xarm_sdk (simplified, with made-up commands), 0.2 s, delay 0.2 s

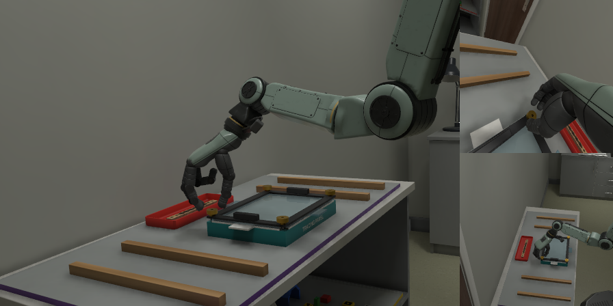R 583 -216 93, 0 -1 -100, 98 20 0, 31, tips 20 31 148, 30 81 150, 8 81 150, -14 48 80. Base. Camera 274 880 370, 23 -96 -15, -97 -22 -6
arm.set_servo_cartesian([582.6, -216.3, 93.2, -179.9, 0.3, 101.8])
arm.set_gripper_position(229)
arm.move_thumb(19.8, 31.3, 148.4)
arm.move_index(30.4, 81.5, 149.8)
arm.move_middle(8.3, 81.4, 149.9)
arm.move_ring(-13.9, 48.1, 79.7)
base.move(0.0, 0.0, 0.0)

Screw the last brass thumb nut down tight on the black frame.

arm.set_servo_cartesian([581.9, -218.3, 93.2, -179.8, 0.0, 137.5])
arm.set_gripper_position(233)
arm.move_thumb(19.9, 31.8, 148.5)
arm.move_index(30.6, 81.9, 149.7)
arm.move_middle(8.2, 81.8, 150.0)
arm.move_ring(-13.9, 48.0, 79.1)
